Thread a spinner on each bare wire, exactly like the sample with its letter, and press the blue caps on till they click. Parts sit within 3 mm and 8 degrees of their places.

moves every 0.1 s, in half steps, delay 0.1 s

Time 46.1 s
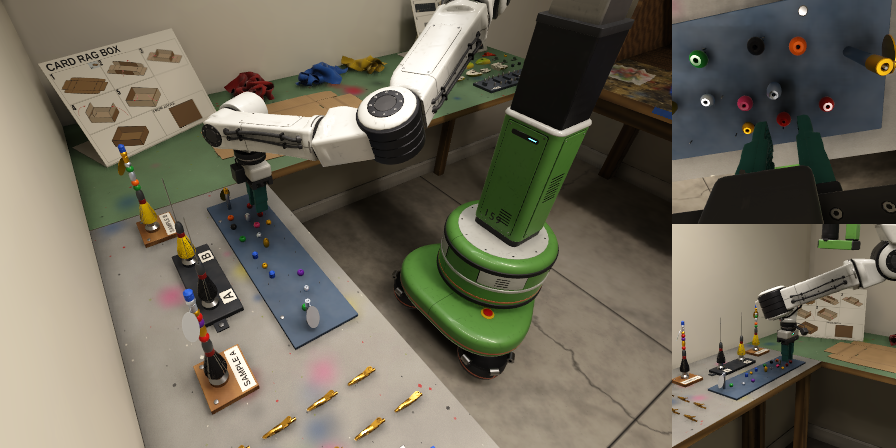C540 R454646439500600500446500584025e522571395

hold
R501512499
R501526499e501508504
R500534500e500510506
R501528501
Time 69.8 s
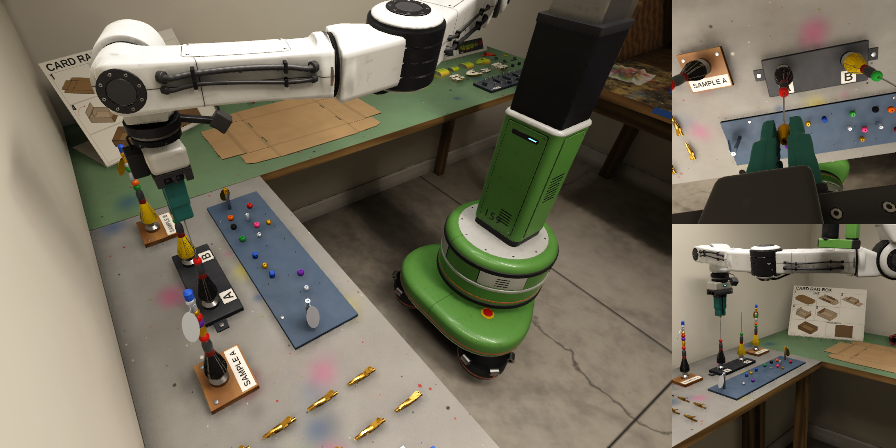C540 R440598371500600500446500584012e521539386

R500558500
R500570500
R500570500
R500556500
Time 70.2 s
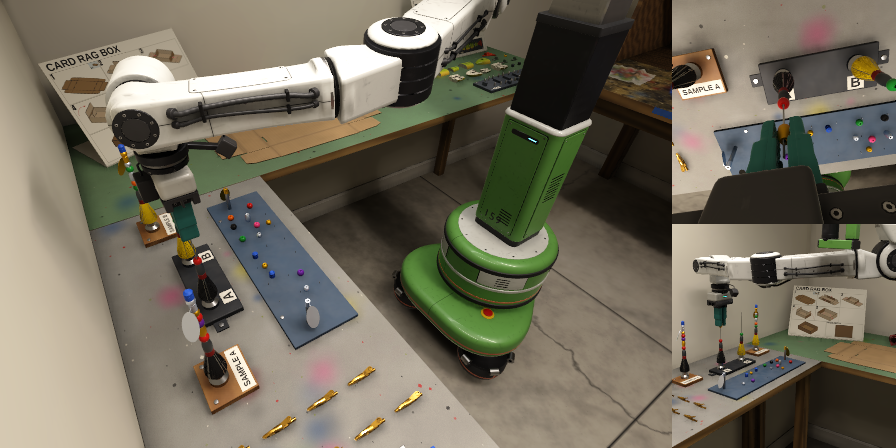C540 R440609371500600500446500584012e521545387

R500536500
R500518500
hold
hold
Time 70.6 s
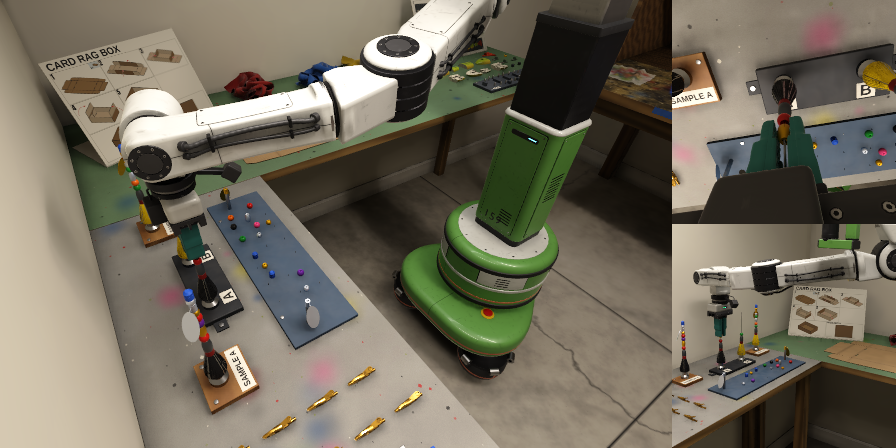C540 R440618371500600500446500584012e521550388

R501498501
hold
hold
R500500500500500500513
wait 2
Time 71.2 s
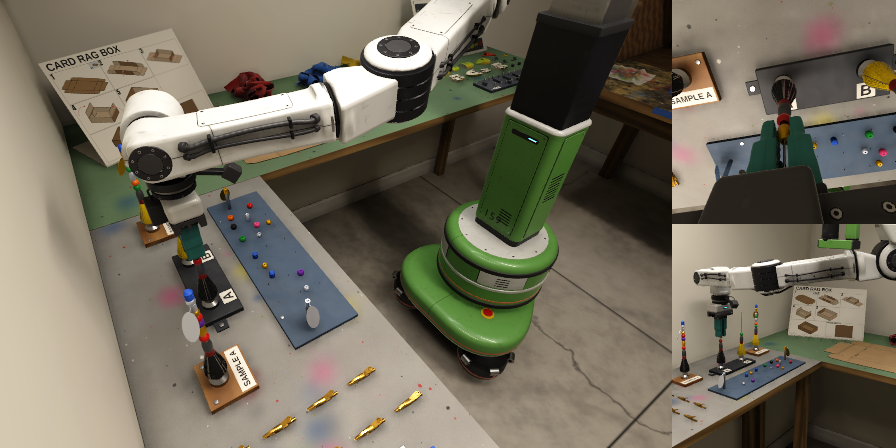C540 R440618371500600500446500584012e521550388

hold
hold
hold
R507498505
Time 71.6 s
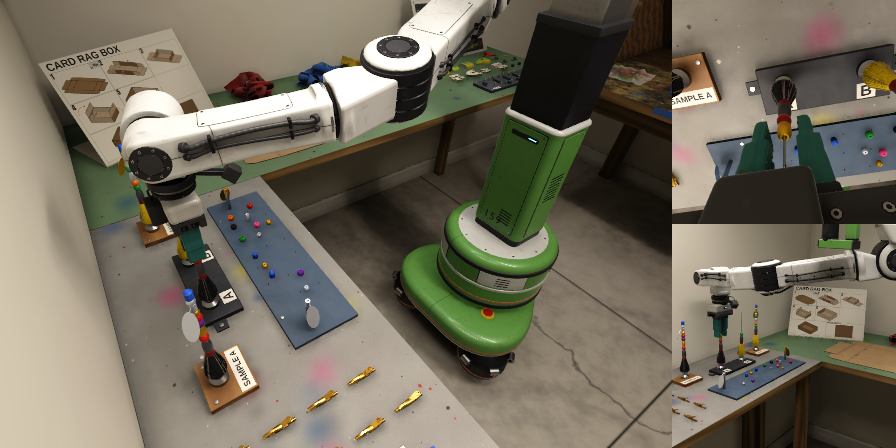C540 R440618371500600500446500584025e521550388

R518496511
R537494523e544494473
R557490538500502500500
R560494559
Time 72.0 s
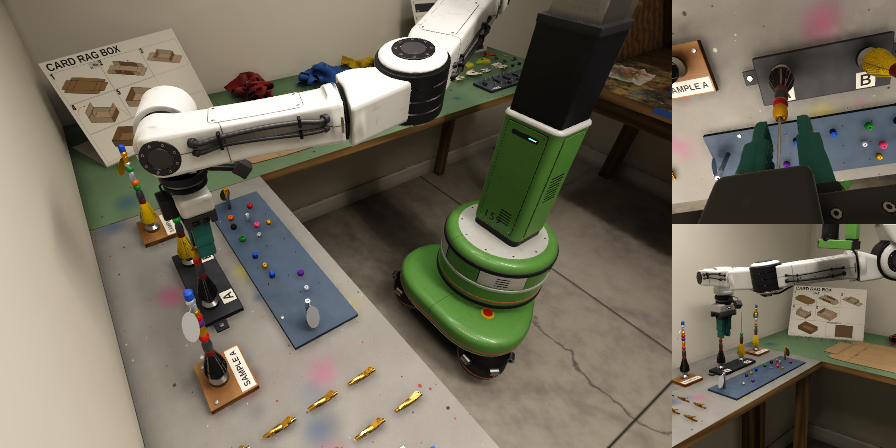C540 R445618375500600500446500584025e525550386

R543504582501504499500
R517520598501504499500
R490532602501504499500e480518513
R472538599500504500500e459520524
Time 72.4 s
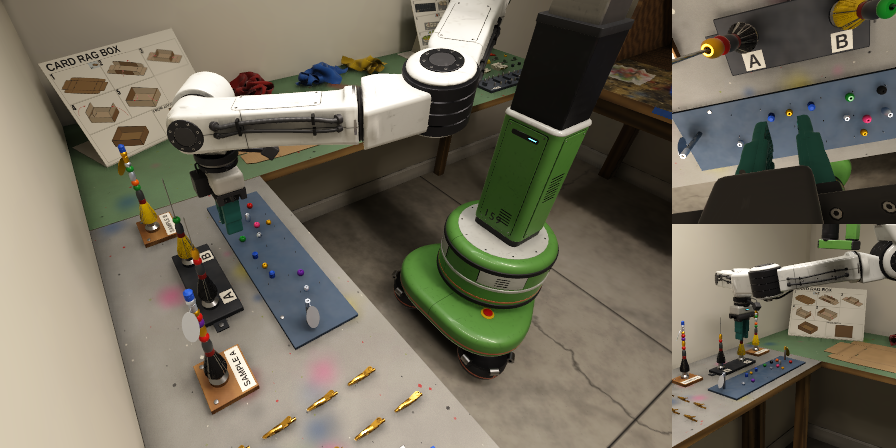C540 R452620392500600500448500586025e534552382

R466538599500506500500e449522531
R466540599e448526535
R468540598500504500500e446526539
R466542596500504500500e444524543
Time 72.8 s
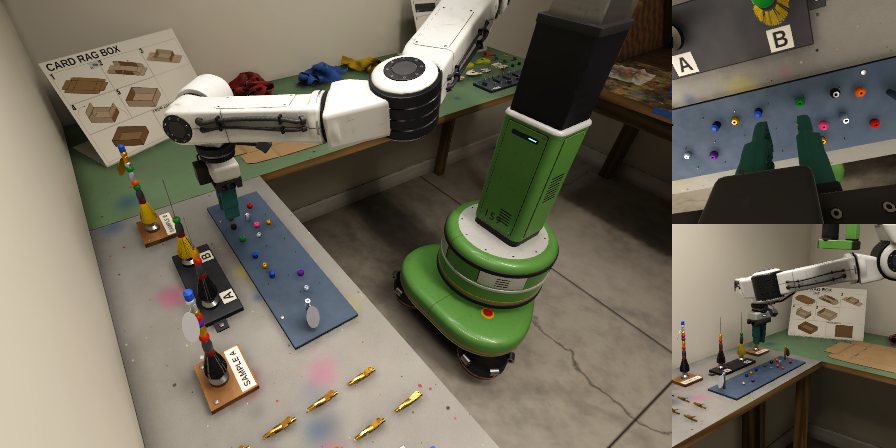C540 R445628412500600500451500587025e525557388

R469544594501506501500
R473550582
R479556566500504500500
R484554545
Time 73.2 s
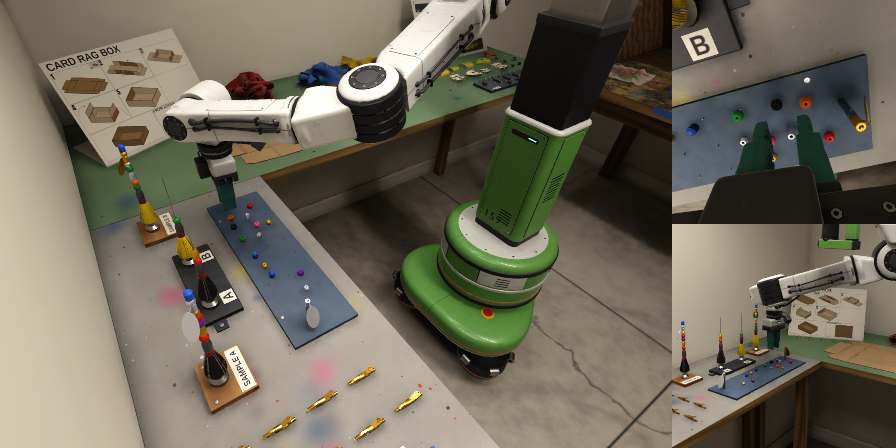C540 R439638431500600500454500589025e514563397

R492544524500502500500
R497528508
hold
hold
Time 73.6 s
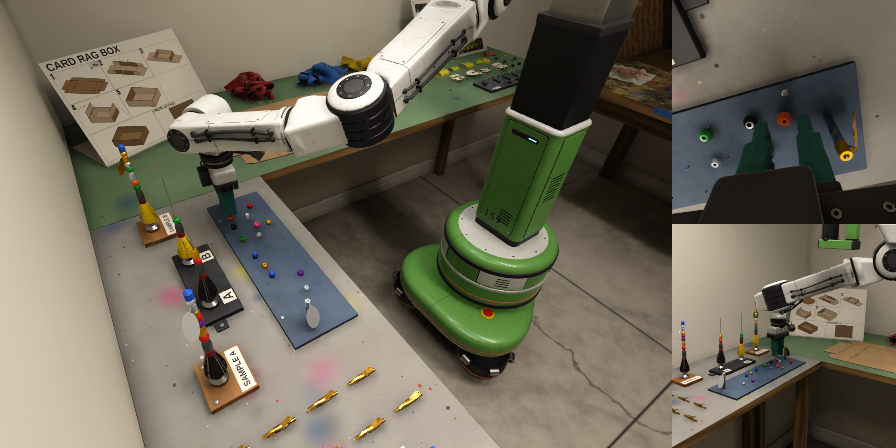C540 R437647435500600500455500589025e510568402

hold
hold
hold
R501498499
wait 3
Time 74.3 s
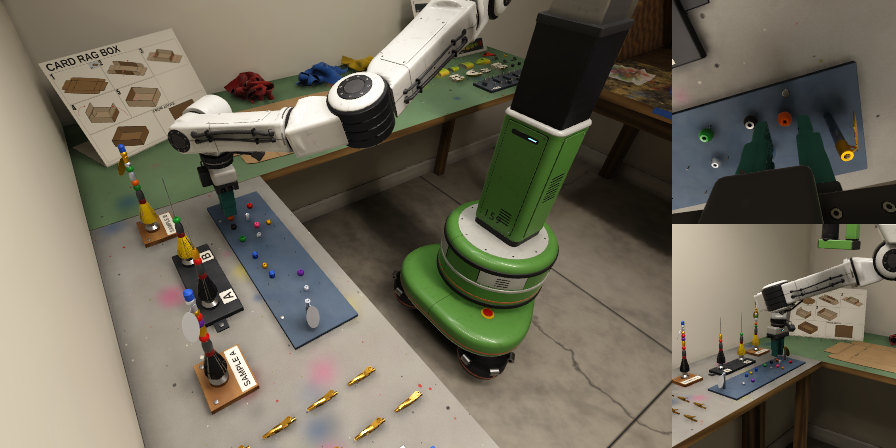C540 R437646435500600500455500589025e511568402

R500512500e497500503
R500526500e498510507
R500532500e500514508
R501530501e500514508
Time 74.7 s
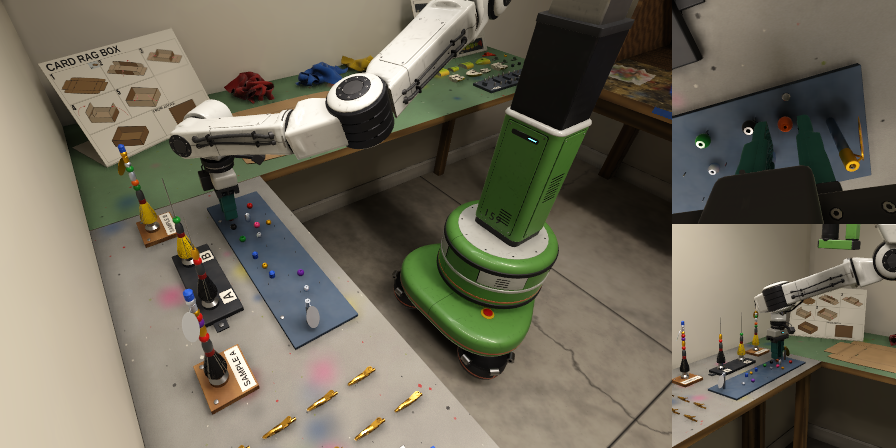C540 R437650435500600500455500589025e510569403

R501518501
hold
hold
R500498500500500500475
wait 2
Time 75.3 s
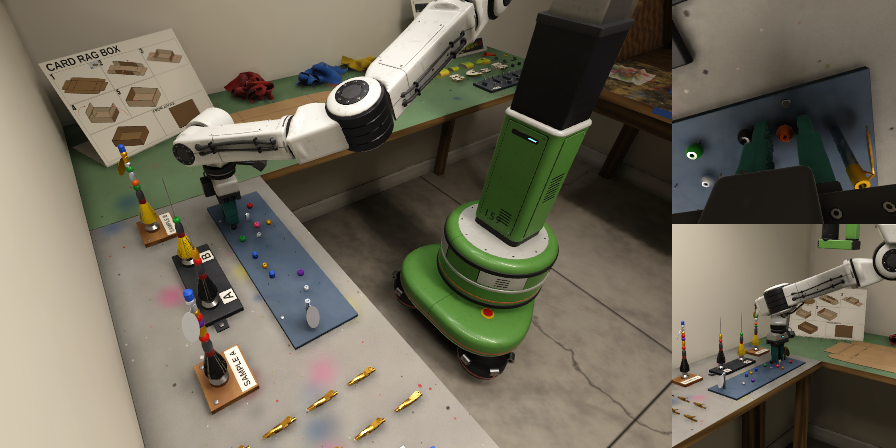C540 R437653435500600500455500589025e510571404

hold
hold
hold
R500498500
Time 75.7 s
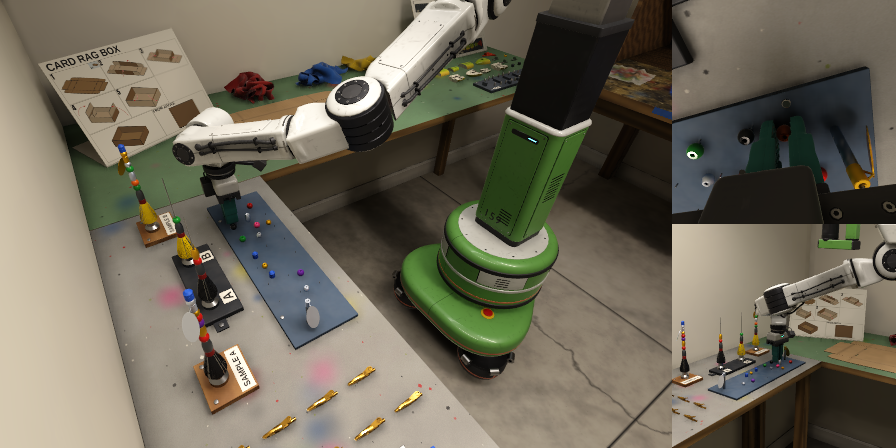C540 R437653435500600500455500589014e510571404

R500488500
R500474500
R497452497
R498434491500498500500
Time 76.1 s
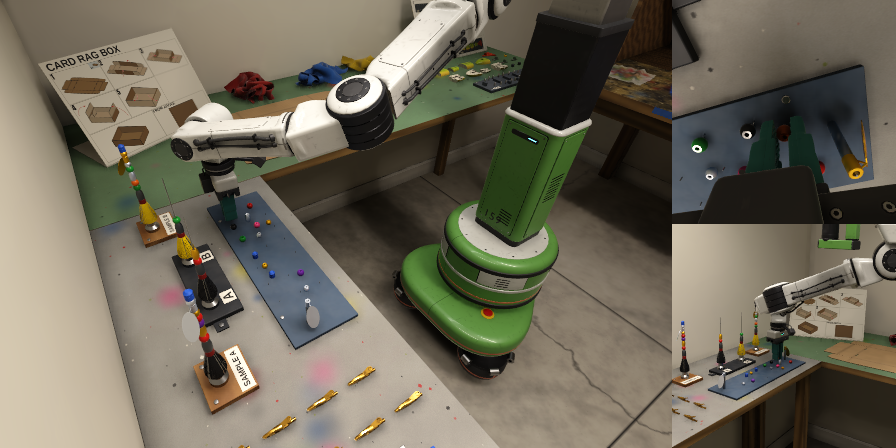C540 R437649435500600500455500589014e510570403

R495418477500496500500e504456475
R490408463500496500500e501448475
R488404454501496499500e502446476
R488406454501496499500e501446480
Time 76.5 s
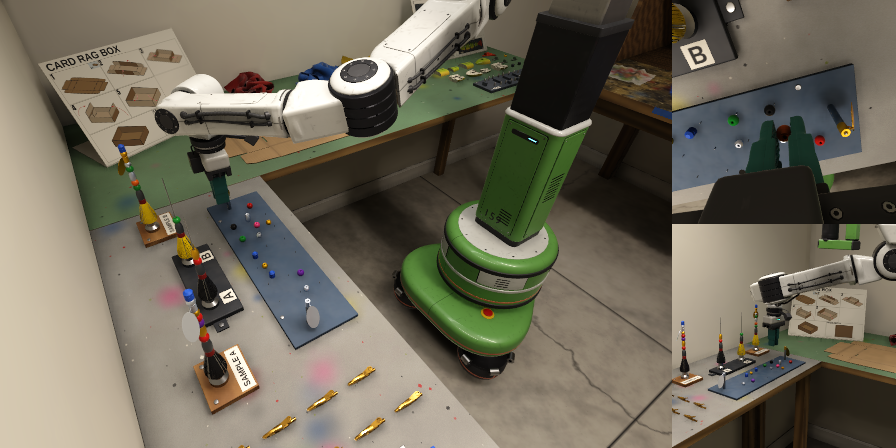C540 R436632429500600500453500588014e511561398

R488406451500496500500
R486406453500496500500
R486408453500496500500
R485410451500496500500
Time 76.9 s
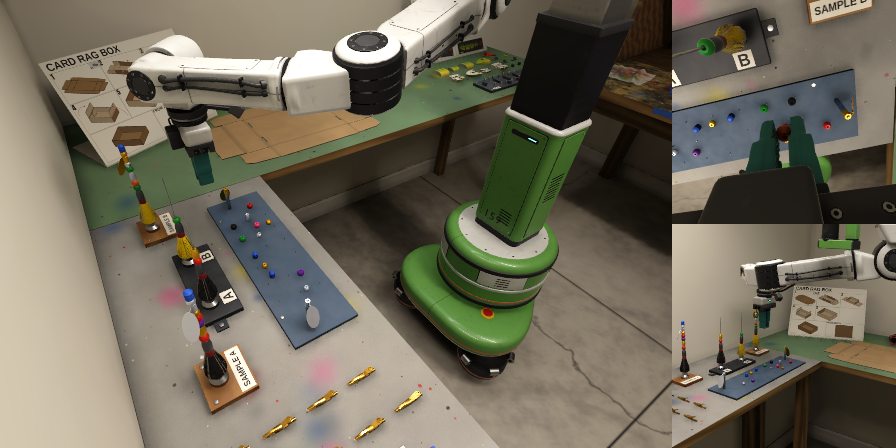C540 R433612419500600501450500587014e512551395

R481416447500496500500
R475428441500494500500e487454504
R468448439e483458511
R463468439499496501500
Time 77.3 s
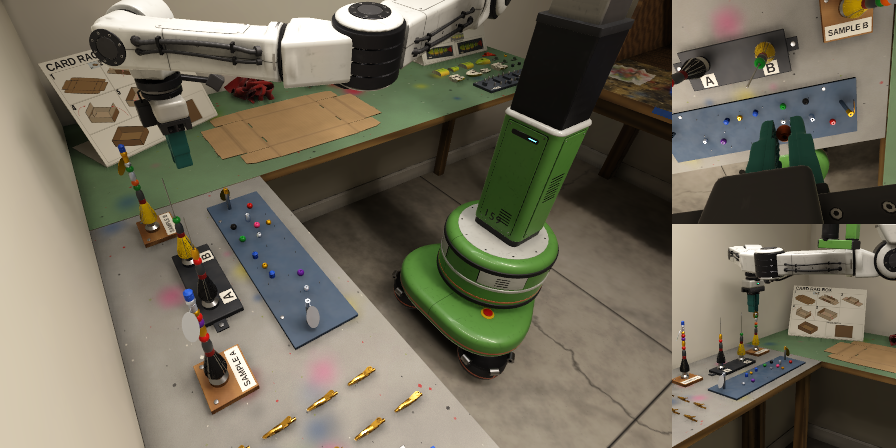C540 R429596408500600501447499585014e511541394

R469486452
R479496468
R489500485
hold
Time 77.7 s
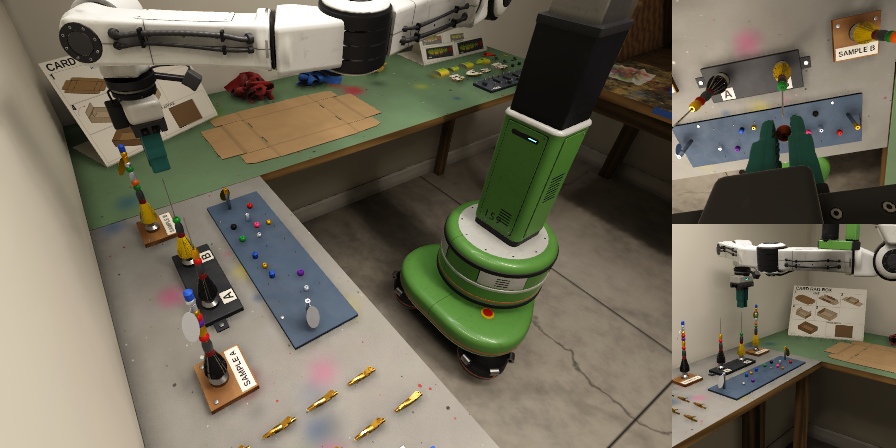C540 R423593399500600501446499584014e506537397

hold
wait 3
R499500501
hold
hold
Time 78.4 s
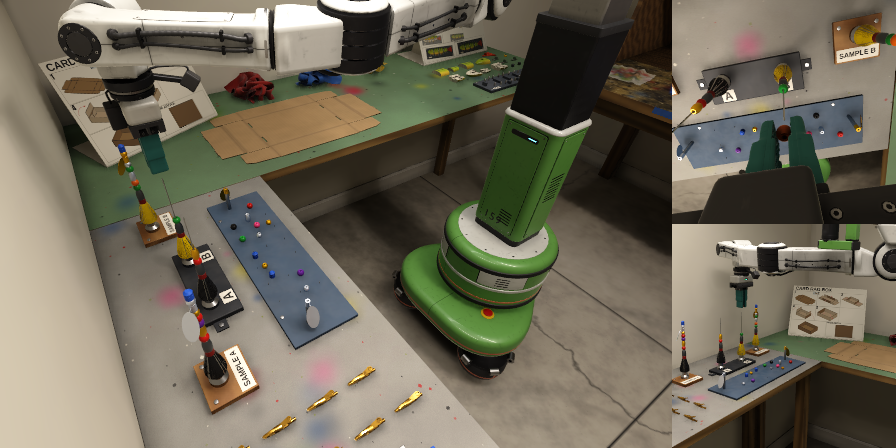C540 R423594399500600500446500584014e506537398

hold
R501510501
R501520501
R500524500
R500520500
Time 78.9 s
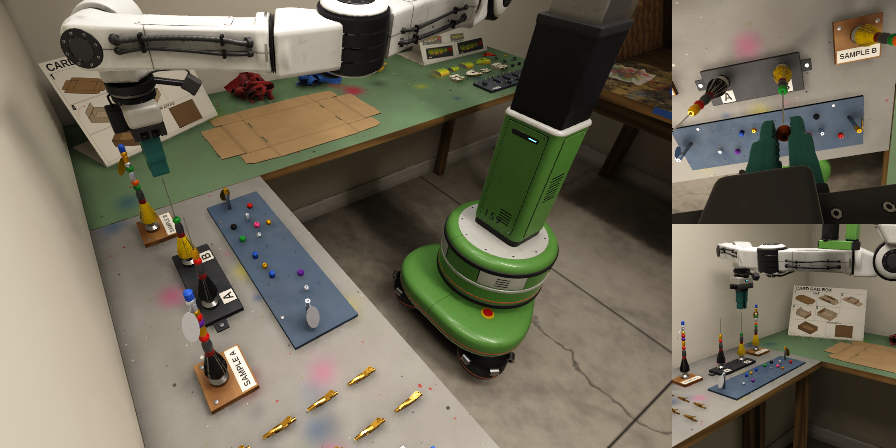C540 R423596399500600500446500584014e506539398

R501520501
R501524501
R500542500
R500556500
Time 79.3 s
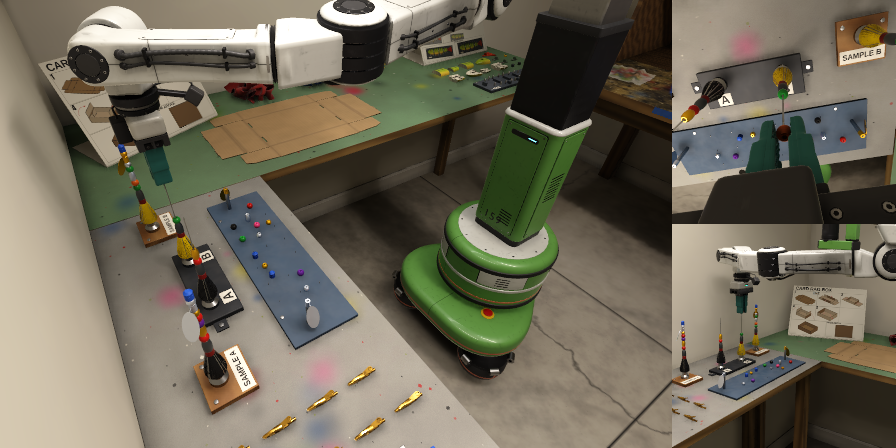C540 R423600399500600500446500584014e506541398

R500568500
R500566500e497530508
R500554500e498520507
R500536500
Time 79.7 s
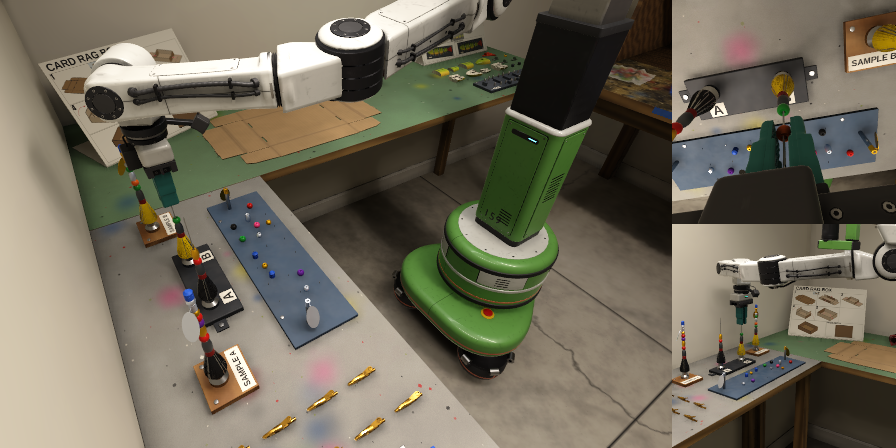C540 R423613399500600500446500584014e505548400

R500518500
hold
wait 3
R500498500500500500511
hold
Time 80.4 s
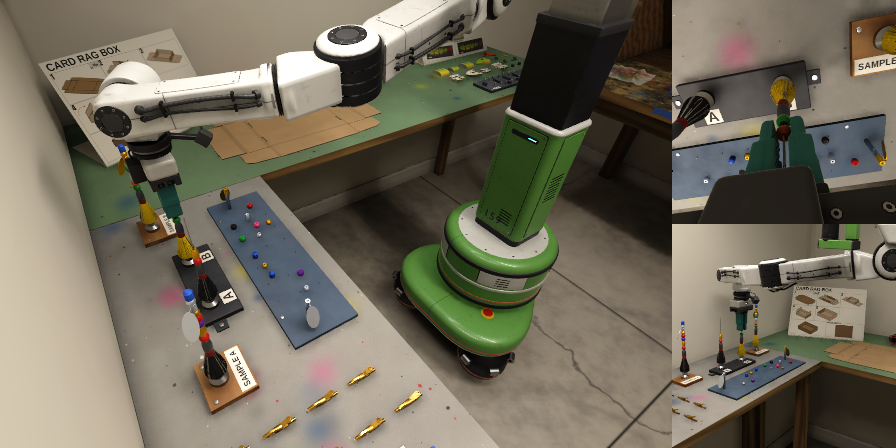C540 R423618399500600500446500584014e505550400

hold
hold
hold
hold
R507498505
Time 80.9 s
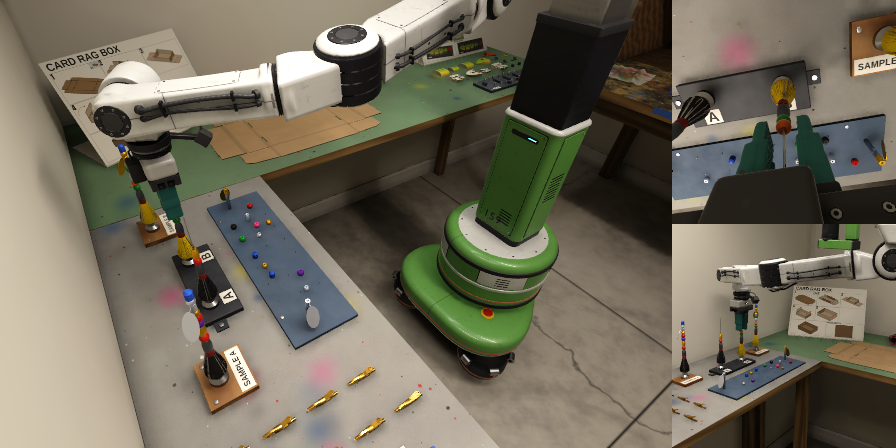C540 R423618399500600500446500584025e505550400

R519498512
R541496524
R566490537
R588494533
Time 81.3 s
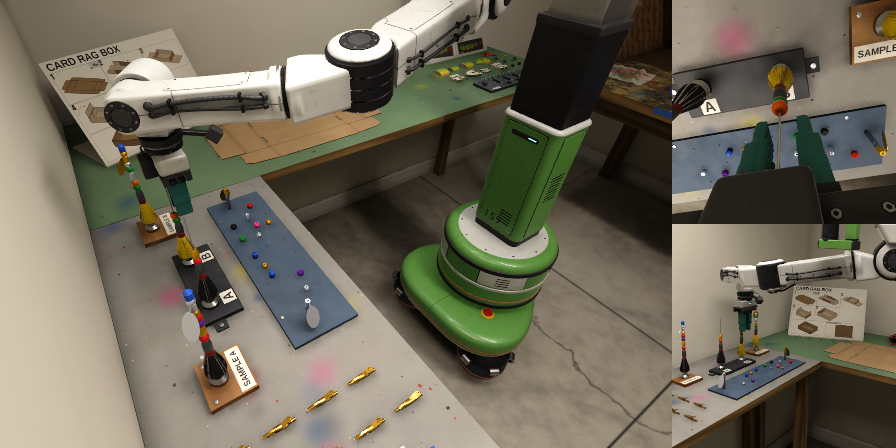C540 R429618402500600500446500584025e509551397

R603510517e587512444
R606528494e591514448
R604540474
R601548462
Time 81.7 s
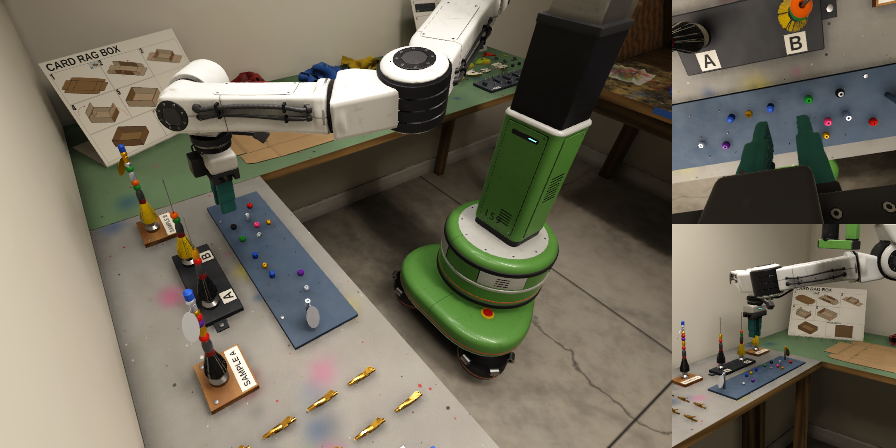C540 R449621404499600500446500584025e527553385

R598550459
R596550460
R593552463e591522484
R582558465e577520492
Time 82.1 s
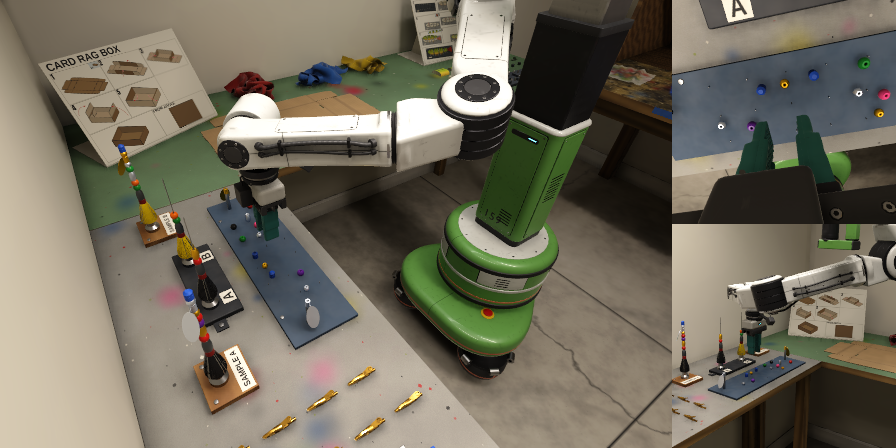C540 R469631396499600500446500584025e547560380

R566564472
R546560482
R524548491
R510530496
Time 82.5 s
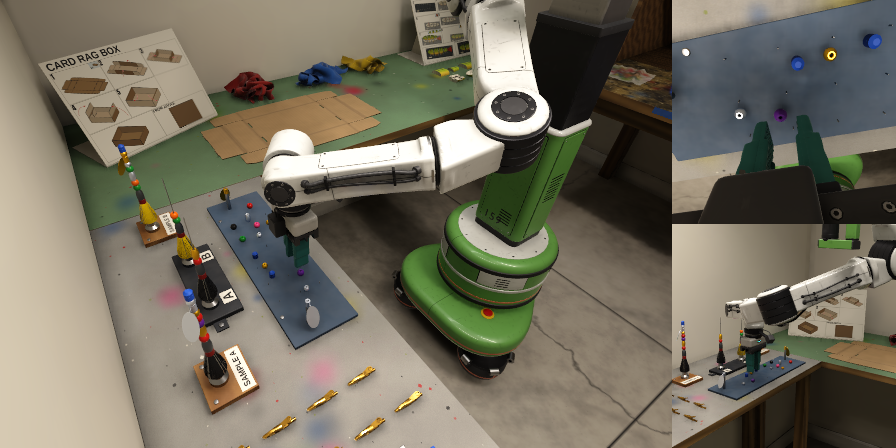C540 R482644391500600500446499584025e561565379

hold
hold
hold
R500514500
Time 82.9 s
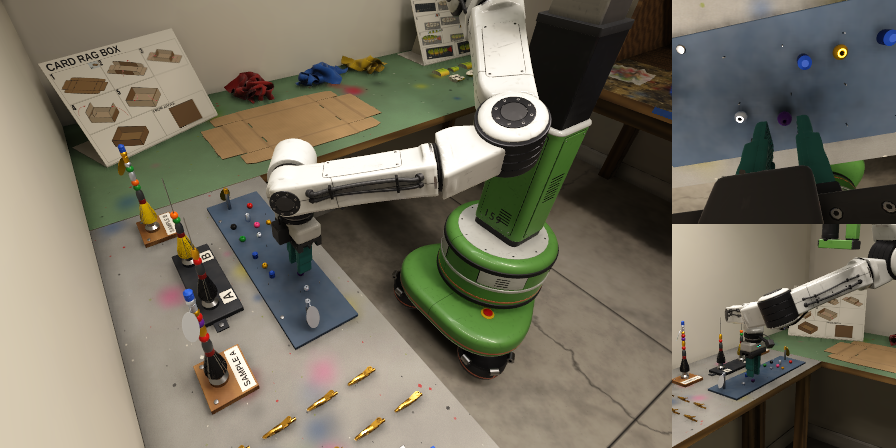C540 R482646391500600500446500584025e562567380

R500528500
R500534500
R500528500
hold
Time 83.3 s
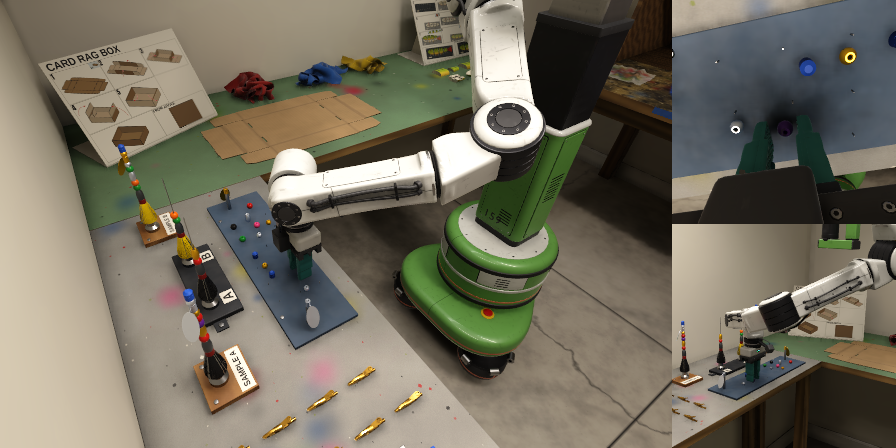C540 R482652391500600500446500584025e561570381

R499504501
R500500500
R500500500500500500476
hold
hold
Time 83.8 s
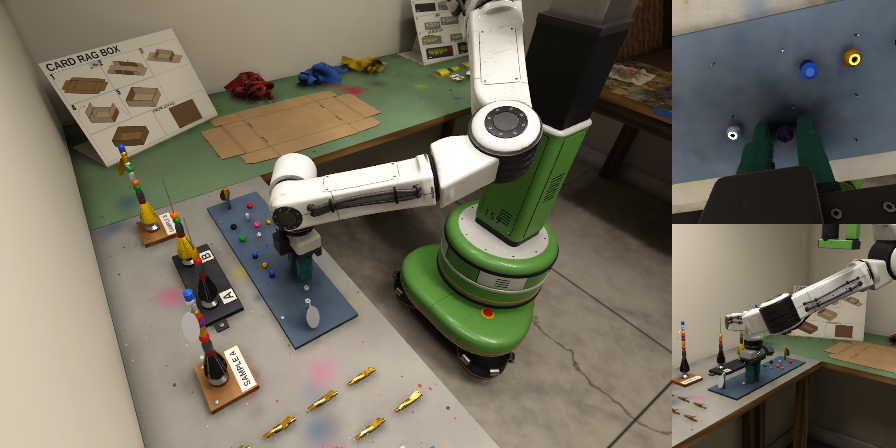C540 R482653391500600500446500584025e561571381

hold
hold
hold
R500492500
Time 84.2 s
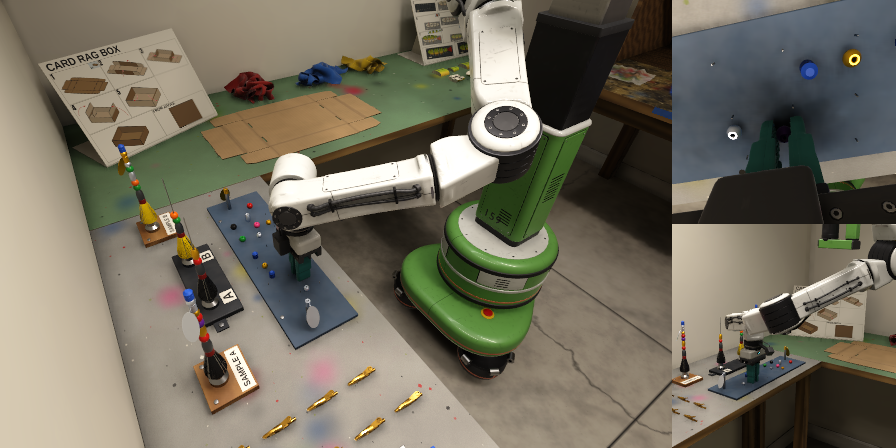C540 R482653391500600500446500584014e561571381

R500482500e499484493
R497462500
R493438498
R481418491
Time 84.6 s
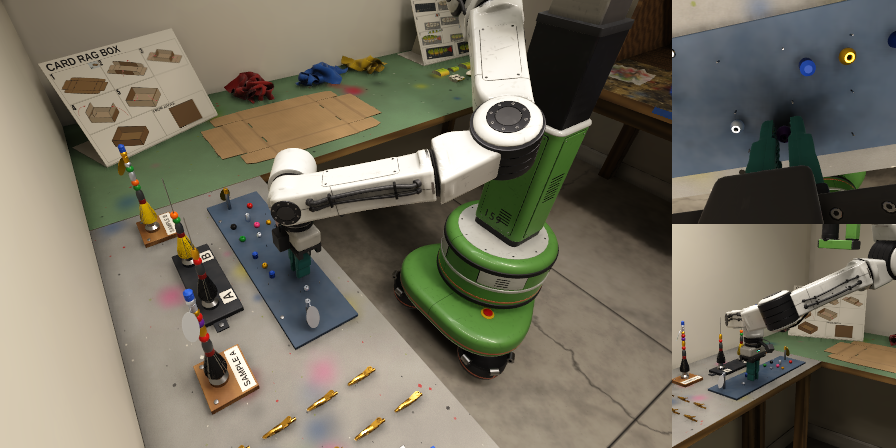C540 R482650391500600500446500584013e561568380

R464412484
R450408481e455448490
R446408477e451442491
R444408475
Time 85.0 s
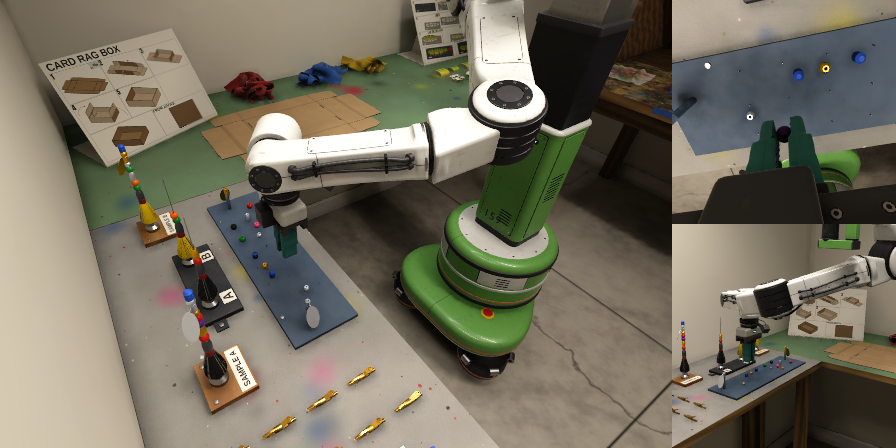C540 R475632388500600500446500584013e556559378

R443408476
R444408478
R444408478
R442414475e442446510
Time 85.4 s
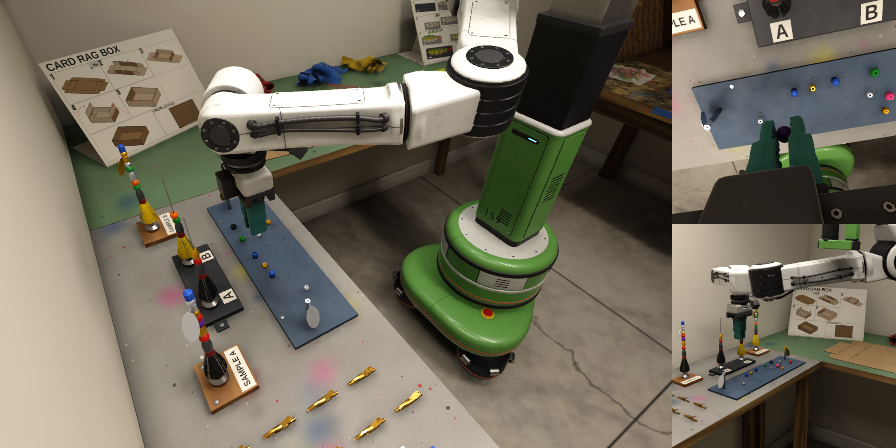C540 R464612383500600501446500584013e546549377

R436422472
R432438468
R429460465
R439478469
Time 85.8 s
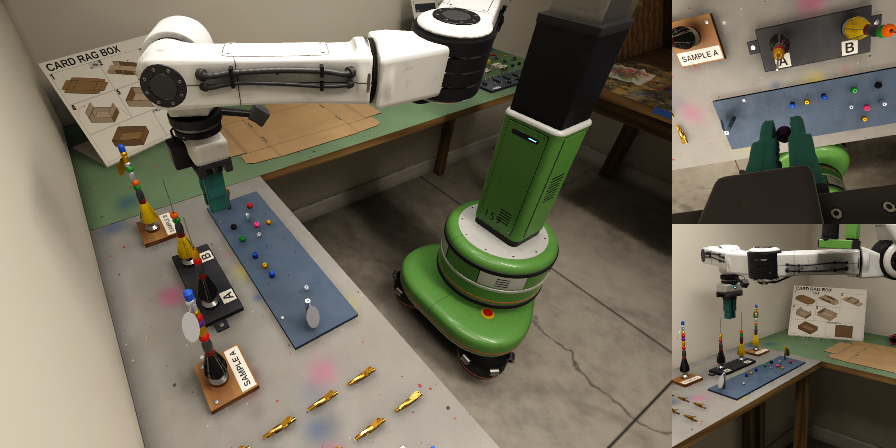C540 R451596377500600501446499584013e533539381

R454492477
R474500486
hold
R499500499
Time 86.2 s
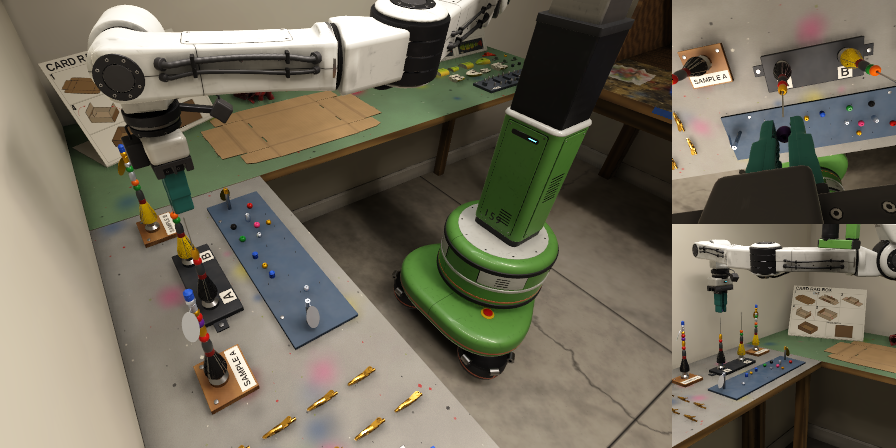C540 R441594371500600501446499584013e522537386

hold
hold
R500508500
R500518500
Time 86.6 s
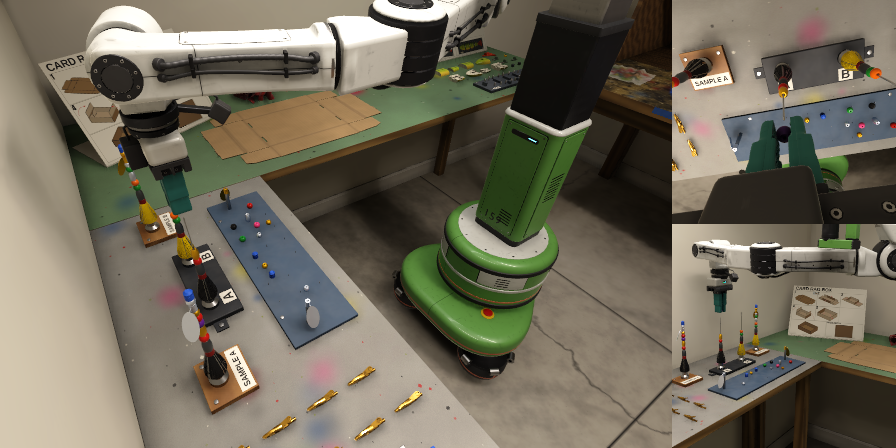C540 R440594371500600500446500584013e522537386

R501522501
R501520501
R501518501
R500520500
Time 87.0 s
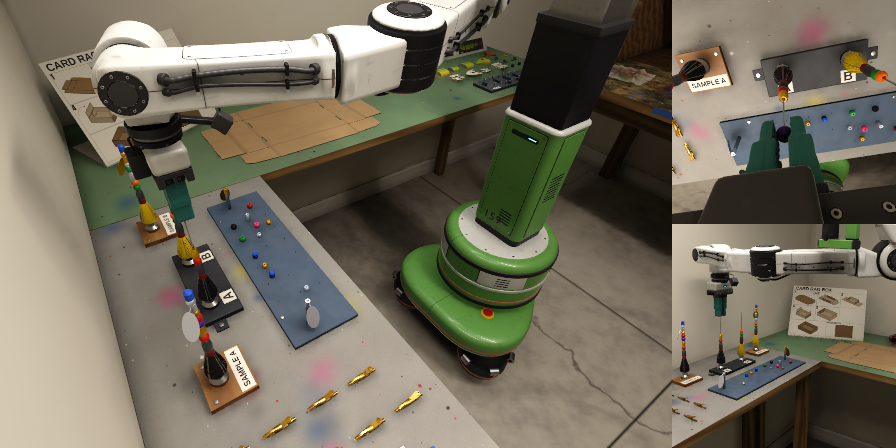C540 R440598371500600500446500584013e522539386

R500532500e499510501
R500546500
R500556500
R500560500
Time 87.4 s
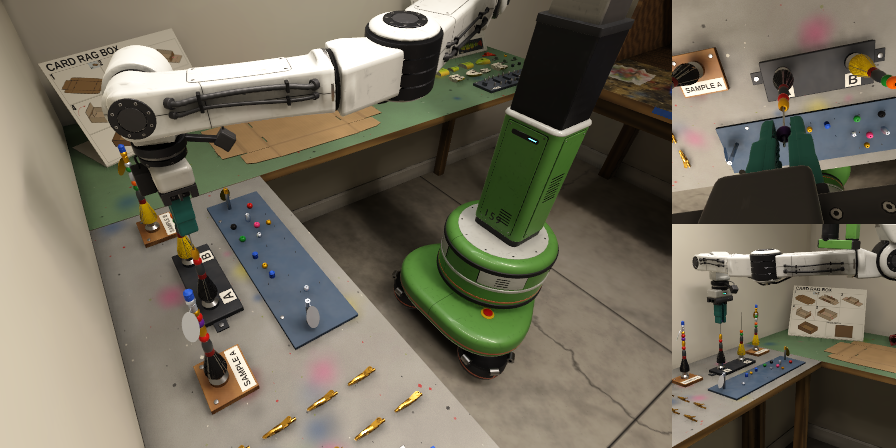C540 R440606371500600500446500584013e521542386

R501548501
R501532501
R500514500
hold
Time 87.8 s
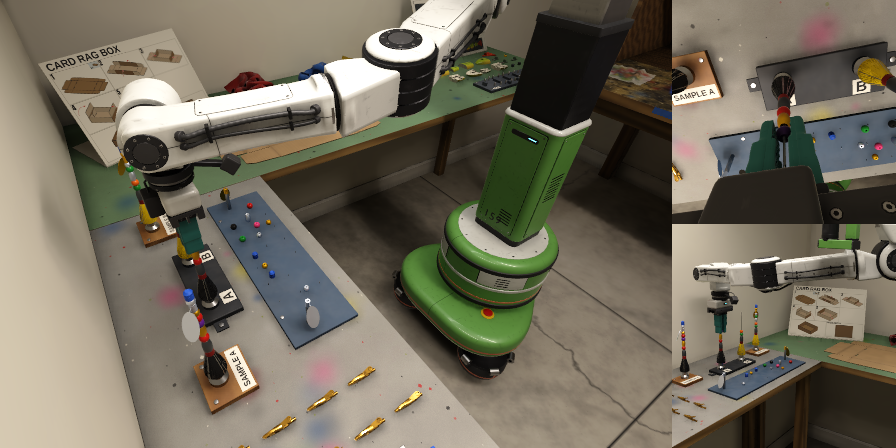C540 R441615371500600500446500584013e521548388

hold
hold
R500498500500500500511
hold
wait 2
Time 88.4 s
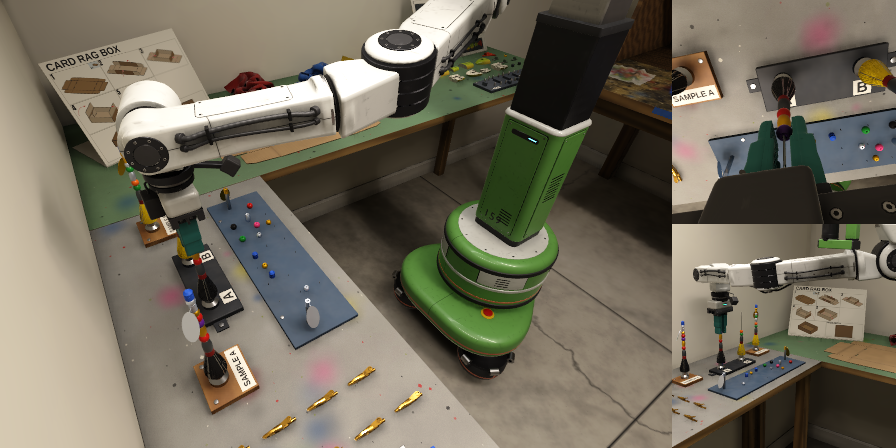C540 R440615371500600500446500584020e521548388

hold
hold
R507498505
R517498509
R536498521500502500500
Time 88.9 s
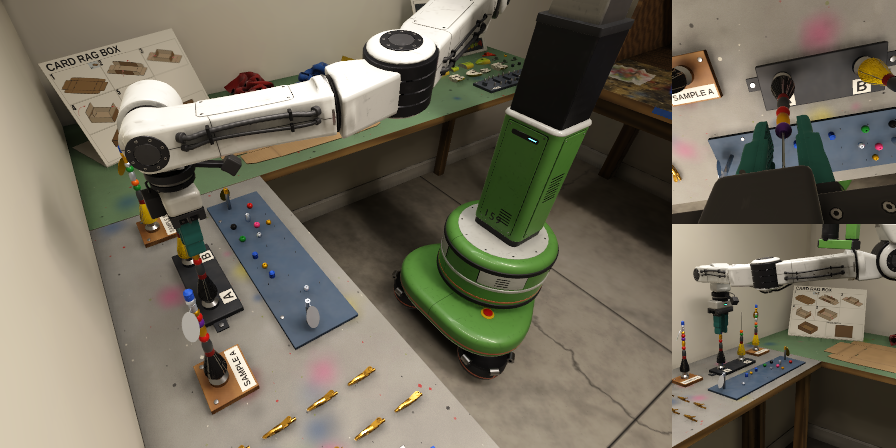C540 R441615372500600500446500584024e521548387

R557498538500508500500e564496466
R563502556500516500500e568500467
R555512577500524500500
R533526592501530499500
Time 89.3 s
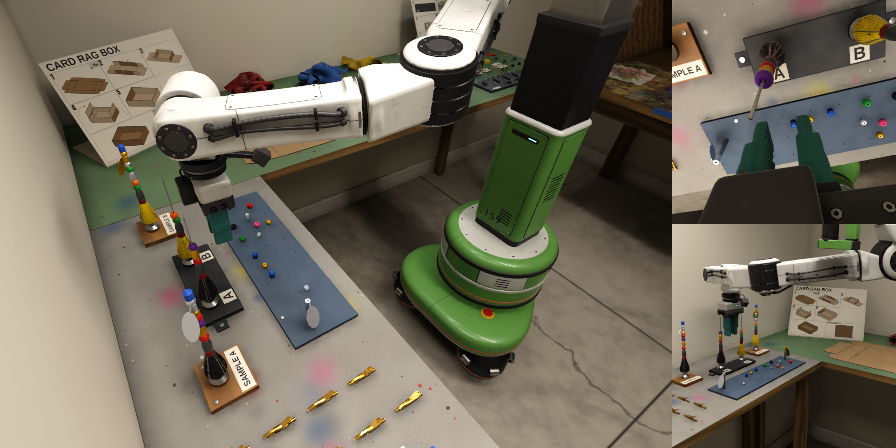C540 R452615381499600500453500588024e533548382

R509536598501532499500
R492540600500532500500e471520516
R486542600500532500500
R485540598500532500500
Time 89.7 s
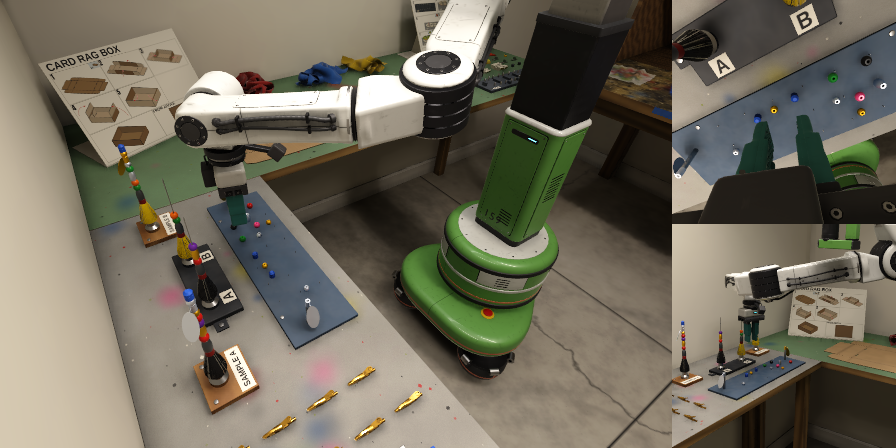C540 R453623401500600500474500597024e534553382

R486540600501532499500
R486542597500532500500e456524529
R486544591500530500500e453520532
R490550580500528500500
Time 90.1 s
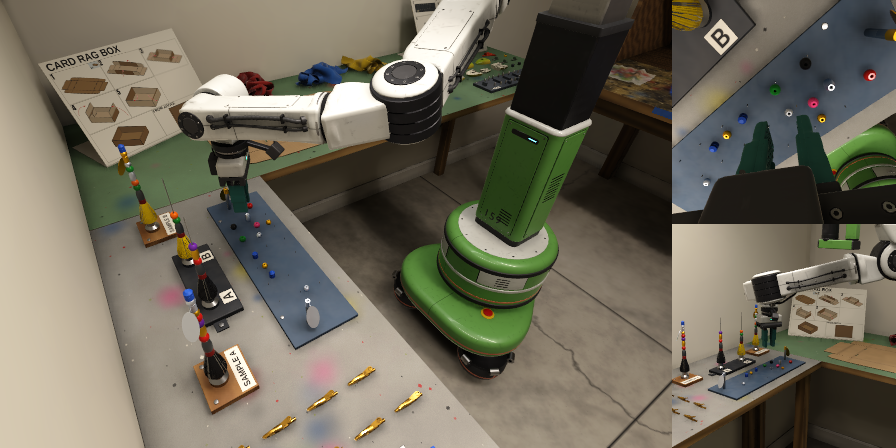C540 R450632421500600500497500600024e525558388

R490556563500526500500
R494556544500520500500
R496544522500514500500
R498526507500508500500
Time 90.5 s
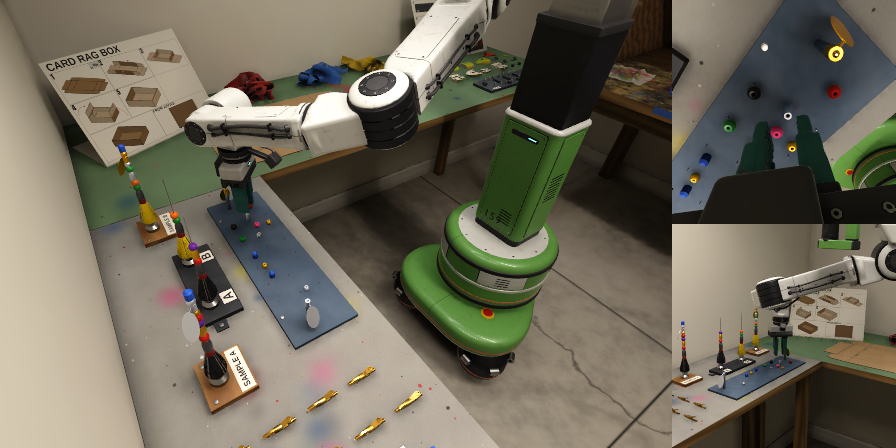C540 R448643433500600500514500599024e518564394

hold
hold
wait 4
R501498499
hold
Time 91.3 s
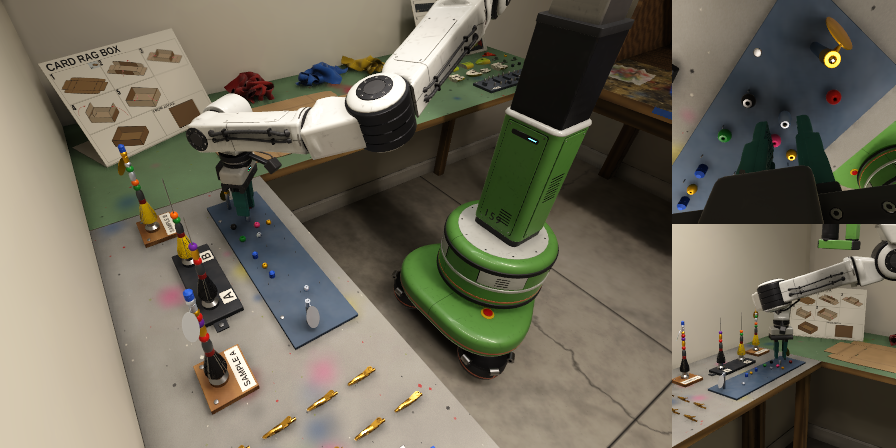C540 R448645434500600500516500599024e518566395

hold
hold
R501514501
R501528501
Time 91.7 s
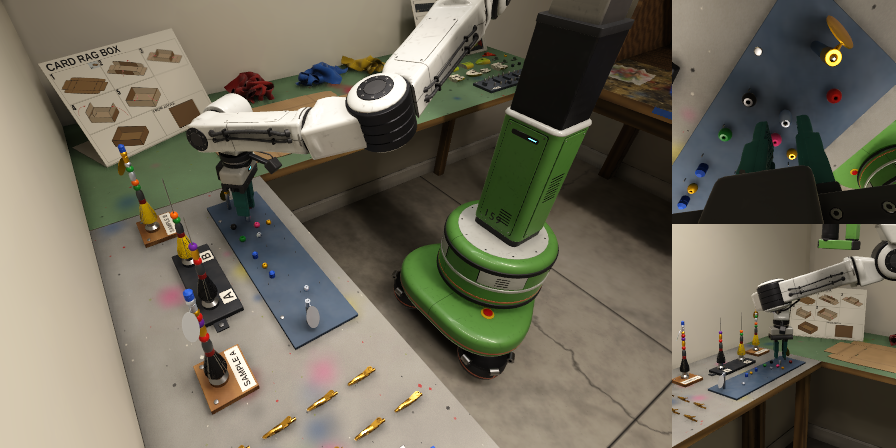C540 R448645433500600500516500599024e518566395

R501534501e498512507
R500528500
R500516500
hold
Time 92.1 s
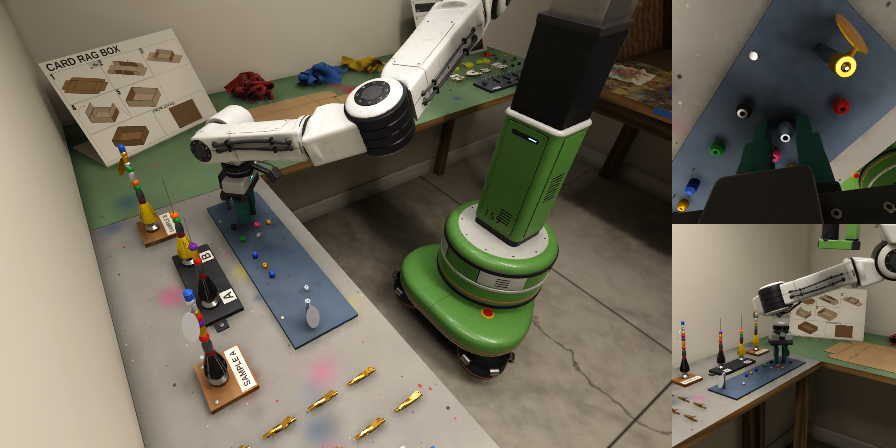C540 R448652434500600500516500599024e518568396

hold
R500498500500500500476
hold
hold
hold
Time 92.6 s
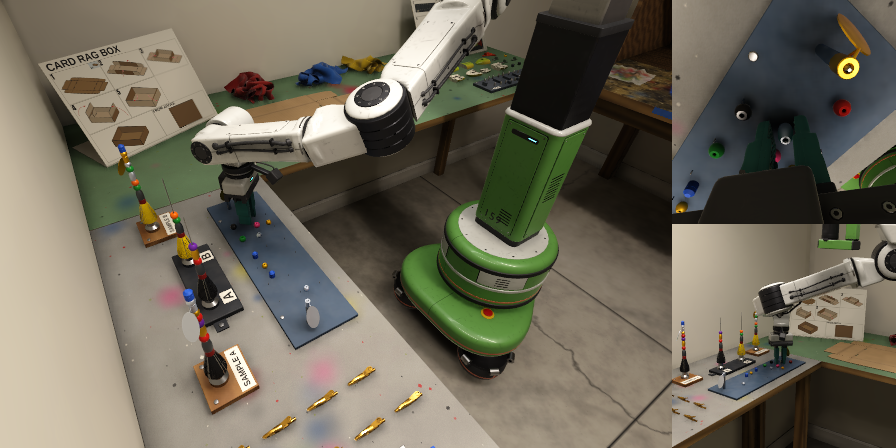C540 R448652434500600500516500599016e518569397

hold
hold
R500498500
R500488500
R500474500500498500500
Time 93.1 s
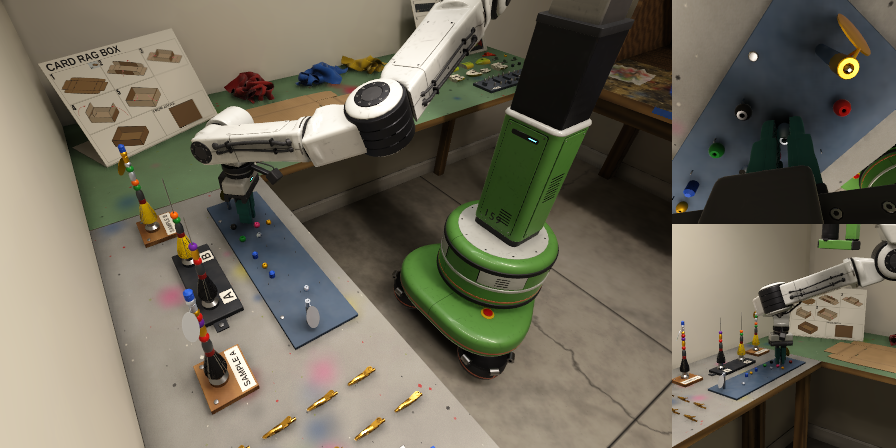C540 R448652433500600500516500599012e518569397

R499450496500490500500
R495430491500482500500
R485414478500476500500e498454483
R477408464500472500500e498450483
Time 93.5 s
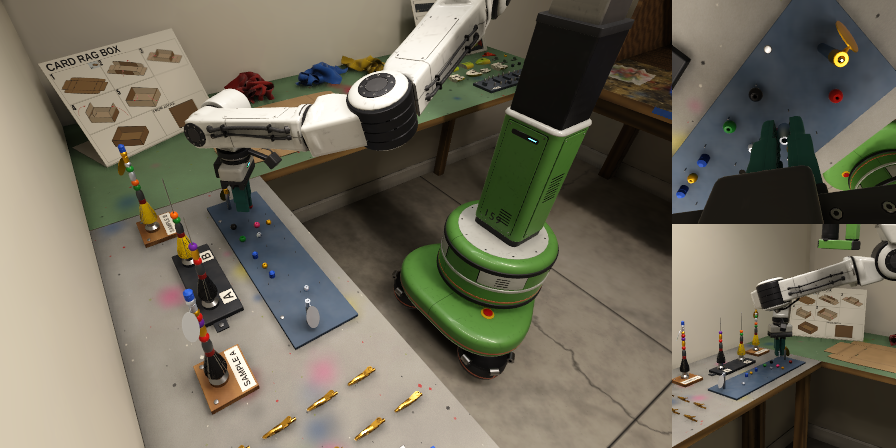C540 R447640432500600500507500600012e518565394

R471406454500470500500e493450487
R471408454500470500500e493452490
R469408455500470500500e490448493
R471408454500470500500
